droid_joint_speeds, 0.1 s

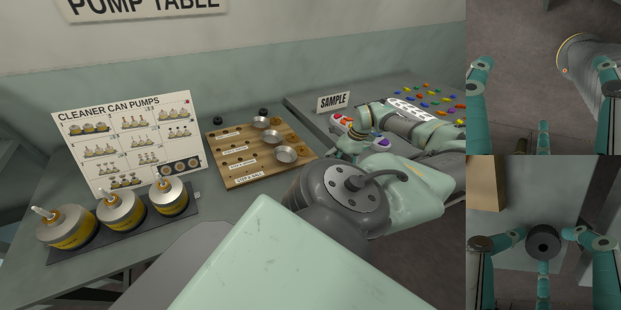R joints 95 128 -113 87 -117 84 -102, 26 -713 0, 0 0 -100, -78 -62 0, 58, tips 0 -36 146, 33 19 146, -32 18 147. L joints 95 84 -80 134 -123 125 -64, 301 382 188, 0 0 -100, 33 -95 0, 142, tips 0 82 147, 71 -41 147, -71 -41 147. Torso joints 446. Base. Head -50 48. Camera 72 -62 567, 43 -51 -74, -77 -64 0

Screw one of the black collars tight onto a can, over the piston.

[0.08, 0.01, -0.04, -0.01, -0.06, 0.03, -0.01, 0.65, 0.000, 0.020, 0.000, -0.015, -0.008, 0.000, 0.008, -0.010, 0.000, -0.02, 0.00, -0.01, 0.01, 0.00, -0.04, 0.02, 0.00, 0.000, 0.000, 0.000, 0.000, 0.000, 0.000, 0.000, 0.000, 0.000, 0.010, 0.000, 0.000, 0.00, 0.00, 0.00]
